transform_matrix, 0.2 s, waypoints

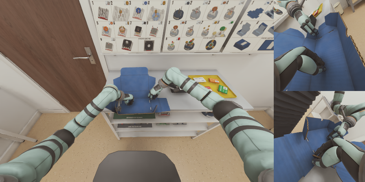R 493 -115 32, 7 0 -100, -35 94 -2, 9, tips 13 27 105, 18 49 106, 3 49 106. L 454 49 15, 0 0 -100, -57 82 0, 2, tips 13 -32 105, 18 -46 105, 3 -47 105. Base. Head 0 45. Camera 115 0 549, 65 0 -76, 0 -100 0
right matrix: -0.933 -0.354 0.067 0.493 -0.354 0.935 0.004 -0.115 -0.064 -0.020 -0.998 0.032; gripper: 0.009; thumb: 0.013 0.027 0.105; index: 0.018 0.049 0.106; middle: 0.003 0.049 0.106
left matrix: -0.820 -0.572 0.004 0.454 -0.572 0.820 -0.001 0.049 -0.003 -0.003 -1.000 0.015; gripper: 0.002; thumb: 0.013 -0.032 0.105; index: 0.018 -0.046 0.105; middle: 0.003 -0.047 0.105
base: 0.000 0.000 0.000
head: 0.001 0.780

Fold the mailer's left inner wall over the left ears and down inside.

right matrix: -0.936 -0.345 0.064 0.494 -0.346 0.938 0.003 -0.115 -0.062 -0.019 -0.998 0.032; gripper: 0.000; thumb: 0.013 0.032 0.105; index: 0.018 0.043 0.106; middle: 0.003 0.043 0.106
left matrix: -0.814 -0.580 0.000 0.453 -0.580 0.814 0.000 0.050 0.000 0.000 -1.000 0.006; gripper: 0.005; thumb: 0.014 -0.028 0.106
base: 0.000 0.001 0.000
